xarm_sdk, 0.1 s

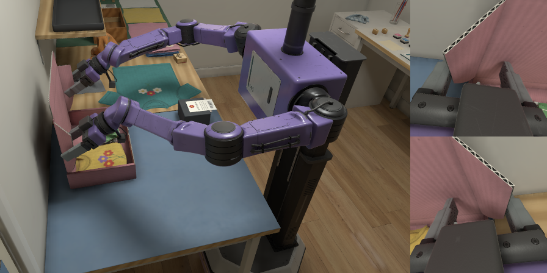R 727 -352 180, 84 3 -54, 3 -100 0, 73. L 736 -13 182, 84 -7 -54, -8 -100 0, 74. Base. Camera 631 825 896, -28 -71 -64, -95 31 7
right.set_servo_cartesian([727.0, -352.1, 180.5, -179.8, -57.4, 1.6])
right.set_gripper_position(664)
left.set_servo_cartesian([735.9, -13.1, 181.8, 179.7, -57.2, -4.2])
left.set_gripper_position(666)
base.move(0.0, 0.0, 0.0)

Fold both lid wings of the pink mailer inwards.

right.set_servo_cartesian([717.9, -342.3, 180.2, -180.1, -57.3, 2.0])
right.set_gripper_position(658)
left.set_servo_cartesian([726.1, -22.5, 181.6, 179.6, -57.3, -4.3])
left.set_gripper_position(660)
